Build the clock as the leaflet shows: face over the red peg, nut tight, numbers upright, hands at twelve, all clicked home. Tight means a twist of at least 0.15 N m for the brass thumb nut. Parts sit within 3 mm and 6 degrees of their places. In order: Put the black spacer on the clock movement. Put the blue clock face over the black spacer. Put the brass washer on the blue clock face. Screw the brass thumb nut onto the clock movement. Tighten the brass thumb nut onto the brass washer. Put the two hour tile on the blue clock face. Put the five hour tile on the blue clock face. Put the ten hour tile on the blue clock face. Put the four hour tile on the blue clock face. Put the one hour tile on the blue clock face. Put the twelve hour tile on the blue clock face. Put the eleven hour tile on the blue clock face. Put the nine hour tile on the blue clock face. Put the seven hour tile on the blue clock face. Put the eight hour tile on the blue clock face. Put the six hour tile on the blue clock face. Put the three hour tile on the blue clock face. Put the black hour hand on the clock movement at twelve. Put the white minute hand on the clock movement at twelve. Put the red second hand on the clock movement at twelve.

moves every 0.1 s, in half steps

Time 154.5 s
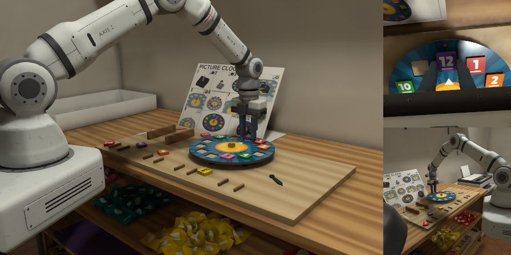C516 R544590526500600500575500434031e483477479

R500512500
R500514500
R500516500
R500520500
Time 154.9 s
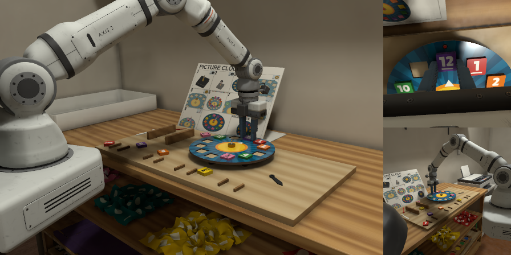C516 R544591526500600500575500434031e484478480

R500522500
hold
hold
R500510500
R500502500498500501511
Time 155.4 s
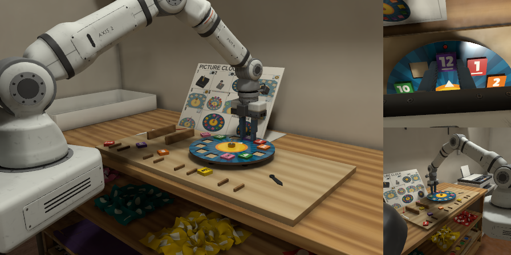C516 R544591526500600500575500434031e484479480

hold
hold
hold
hold
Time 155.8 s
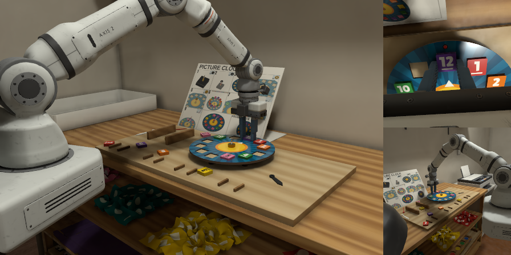C516 R544591526500600500575500434034e484479480

R500500500
hold
hold
hold
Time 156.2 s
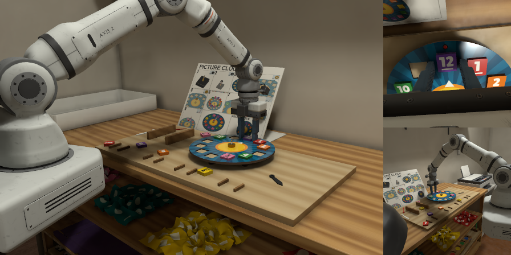C516 R544591526500600500575500434042e484479480

R498478501500498500500
R492458507500494500500
R468452529502474499500
R439464556500450500500
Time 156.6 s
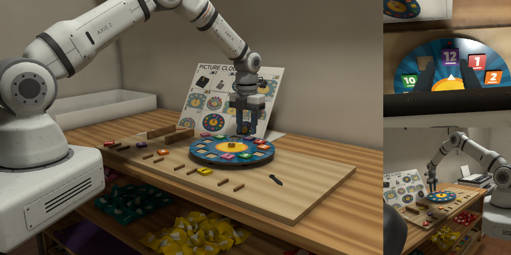C516 R543586527500600500577500436042e481474480

R419480576500434500500
R412492585500426500500
R410498586500424500500
R410500586500424500500
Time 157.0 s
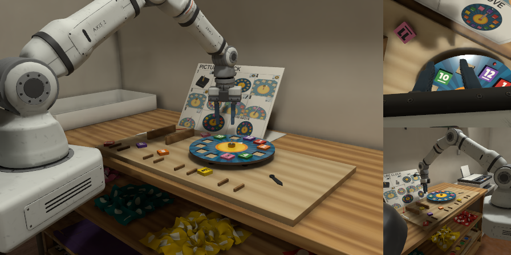C516 R524582546500600500599500488042e471472488

R417508577500432500500
R431518565500442500500
R457534542500462500500
R479546520500482500500
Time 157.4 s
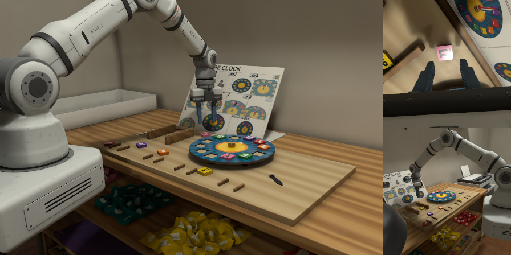C516 R510586560500600500596500529042e464475496

R494542506
R498530501
hold
R502504499
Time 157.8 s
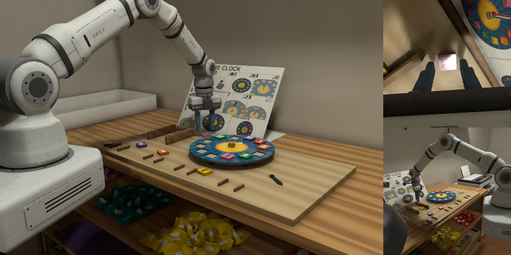C516 R509593560500600499595500531042e465479498

hold
hold
R499510498
R499520498
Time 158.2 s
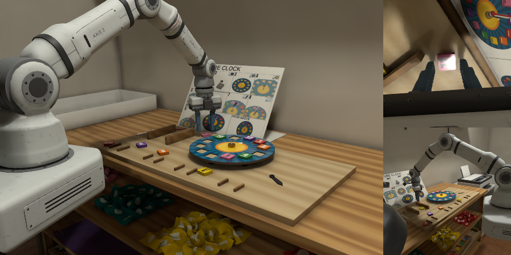C516 R509593560500600500595500531042e465480499

R499520498
R500514500
hold
hold
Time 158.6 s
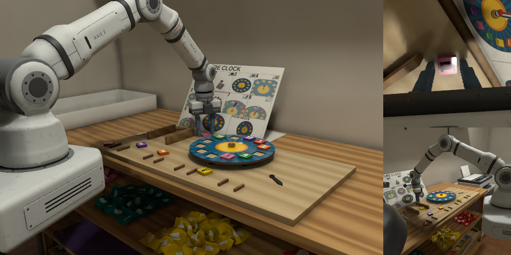C516 R509597560500600500595500531042e465481499

R500500500500500500479
hold
hold
hold
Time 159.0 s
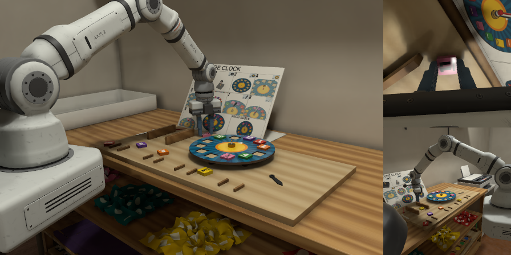C516 R509597560500600500595500531031e465482499

hold
hold
R499478498
R501454497500502500500
R505430493500516500500
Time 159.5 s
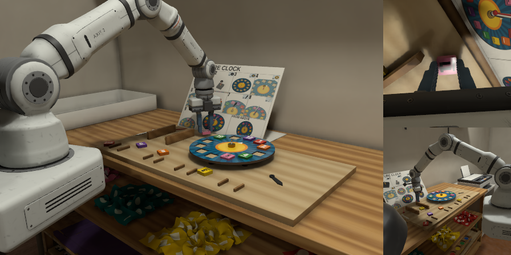C516 R509592560500600500595500531031e465479498

R513426486501536502500
R522448477501562502500
R527480470500582500500
R530500468498590501500
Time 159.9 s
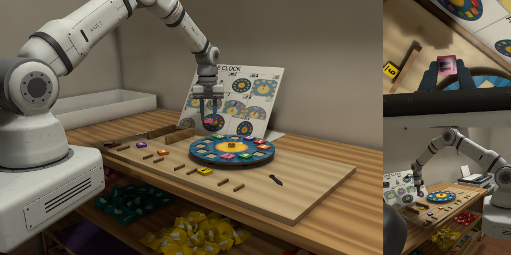C516 R513582556500600500599500489031e465472493

R530500468500590500500
R532500467500592500500
R531498465500592500500
R530500468501592502500
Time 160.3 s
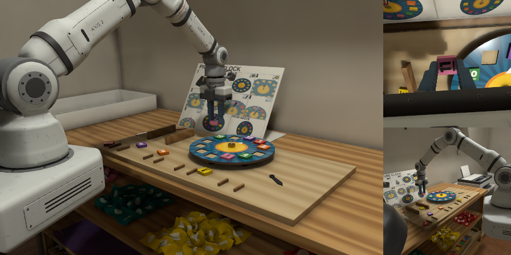C516 R519582549500600500571500430031e468471490

R530500468500592500500
R530500468500592500500
R532500467500592500500
R530498468500592500500
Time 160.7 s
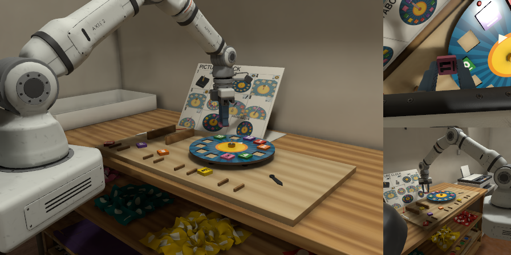C516 R525582543500600500520500402031e472471486

R530498468500590500500
R527500470500584500500
R524502473500574500500
R520512478502560499500
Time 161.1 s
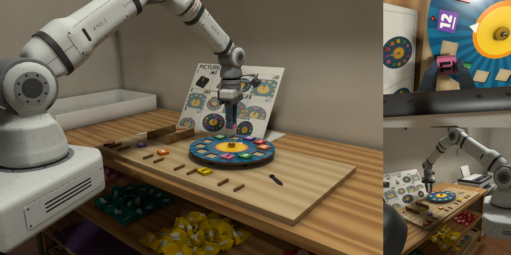C516 R532582535500600500452500412031e475471483

R515522485502544499500
R509526491500526500500
R505520497
R500512500500502500500
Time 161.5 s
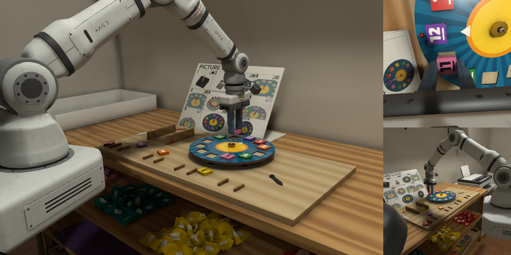C516 R534587533500600500434500425031e477473483

R499504498
hold
R500498500500500500500
R500500500
R500506500
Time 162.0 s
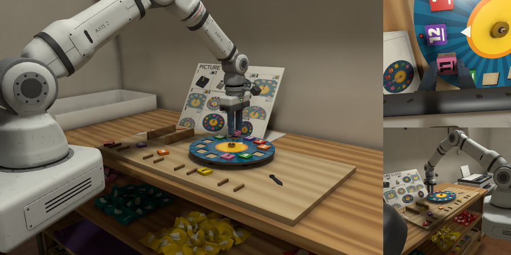C516 R534587533500600500434500425031e477473483

R500512500
R500516500
R500514500
R500512500
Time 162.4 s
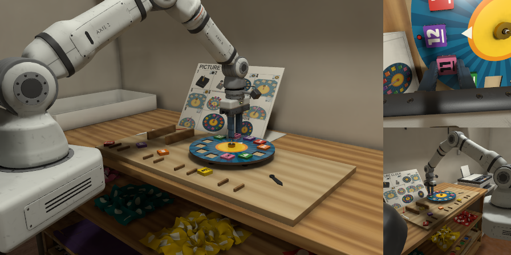C516 R534590533500600500434500425031e478475483

R500512500
R500514500
R500520500
hold
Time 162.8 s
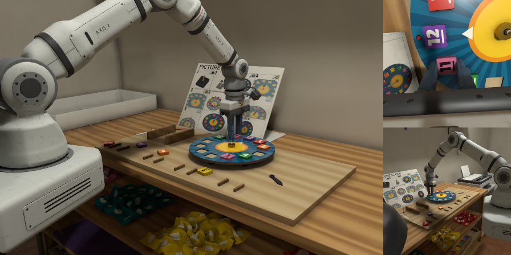C516 R534591533500600500434500425031e478476484

hold
R500518500
hold
R500516500
R500510500
R500502500500500500511
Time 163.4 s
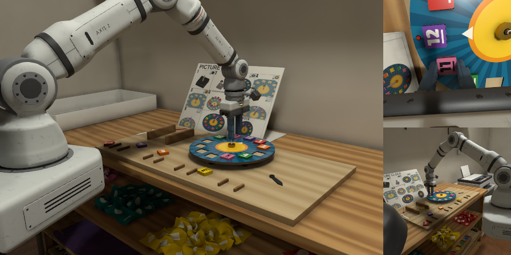C516 R534591533500600500434500425031e478476484

R500500500
hold
hold
hold
hold
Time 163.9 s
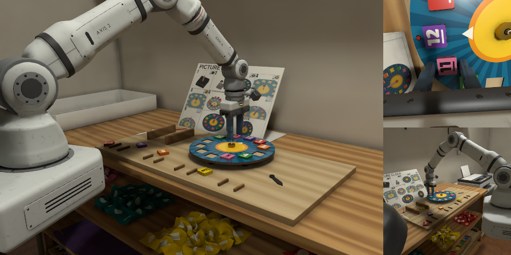C516 R534591533500600500434500425042e478475484

R499480498
R491460500
R460452510500504500500
R425460521500506500500
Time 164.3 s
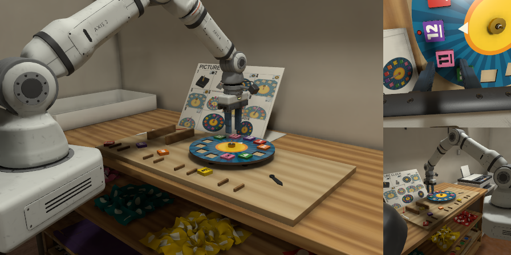C516 R531585534500600500433500425042e475470483

R397476529500508500500
R386490533500510500500
R381498533499512503500
R381500533499512503500
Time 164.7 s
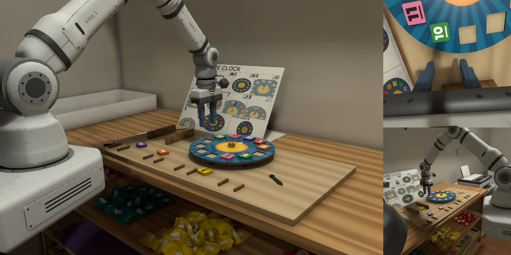C516 R511582540501600500429500429042e462462486

R381500533500510500500
R383502532500510500500
R395508530501510502500
R413518525501508502500
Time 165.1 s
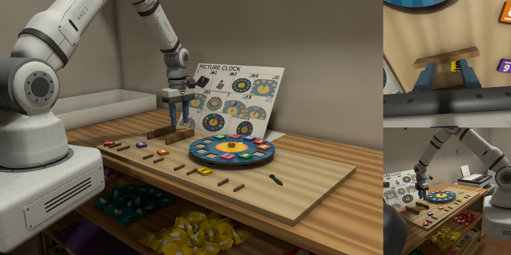C516 R486582547501600500424500435042e450458490

R445536516
R474548507500502500500
R494542501
R498528501
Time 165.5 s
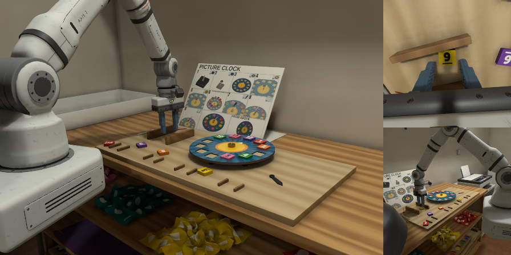C516 R476591550500600500422500438042e448461494

hold
R500504500
hold
hold
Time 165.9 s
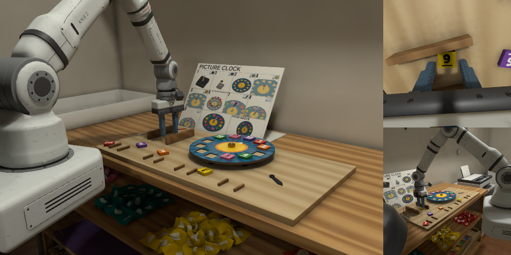C516 R476592550500600500422500438042e448462495

R500510500500504500500
R502520499501508502500
R502520499
R502512499500504500500
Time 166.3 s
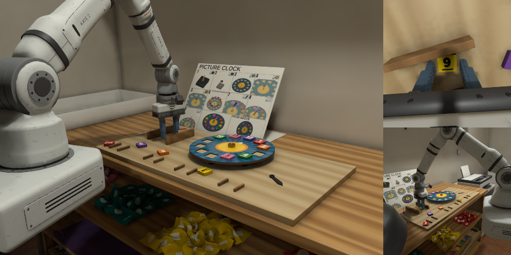C516 R476596549500600500419500441042e449464496

R500506500
hold
hold
R500498500500500500479
hold
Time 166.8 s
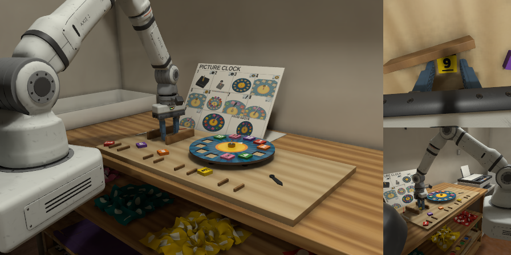C516 R476596550500600500419500441042e449465497

hold
hold
hold
hold
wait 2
